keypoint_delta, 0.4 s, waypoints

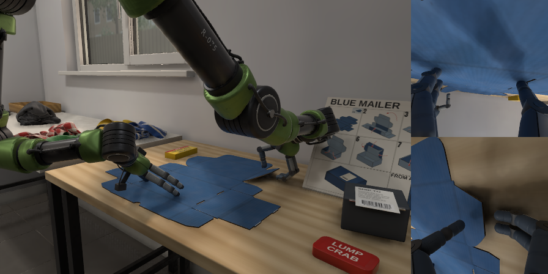R 217 311 902, -28 93 24, 71 37 -60, 46, tips 0 -32 129, 12 31 131, -12 31 131. L -129 311 803, 52 69 49, -72 6 69, 126, tips 0 77 145, 12 -74 146, -12 -74 147. Base. Camera 330, 0 21 98, 100 -1 0

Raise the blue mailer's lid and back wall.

R464504528499496506507501503t500500500i500500500m500500500 L500507501499503498499501497t500496502i500500500
